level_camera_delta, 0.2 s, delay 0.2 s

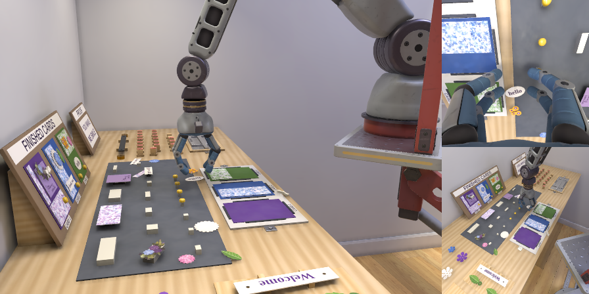R -65 297 965, 1 100 1, -98 1 -20, 43, tips 18 -30 146, 18 29 147, -18 29 146, -18 -29 147. Base. Camera 351, 0 24 97, 100 0 0

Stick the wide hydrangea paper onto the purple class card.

R422497404500500500501t500500500i500500500m500500500r500500500 B500500500
